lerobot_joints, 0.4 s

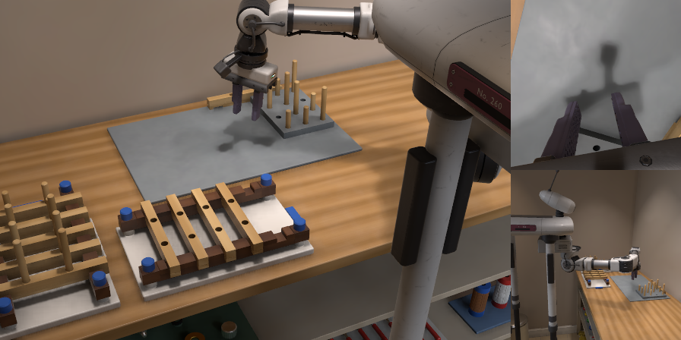R joints 33 95 -88 97 -87 87 -64, 767 148 92, 6 5 -100, 79 61 8, 36. Torso joints 654. Base. Camera -469 652 855, 76 -32 -57, -39 -92 0
{"j1.pos": 33.5, "j2.pos": 94.5, "j3.pos": -88.2, "j4.pos": 96.6, "j5.pos": -87.3, "j6.pos": 86.9, "j7.pos": -64.2, "grip.pos": 33, "t1.pos": 654.3, "forward.pos": 0.0, "left.pos": 0.0, "turn_left.pos": 0.0}

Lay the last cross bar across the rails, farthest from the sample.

{"j1.pos": 28.7, "j2.pos": 94.0, "j3.pos": -90.2, "j4.pos": 81.5, "j5.pos": -89.9, "j6.pos": 84.7, "j7.pos": -56.7, "grip.pos": 33, "t1.pos": 654.3, "forward.pos": 0.0, "left.pos": 0.1, "turn_left.pos": 0.0}
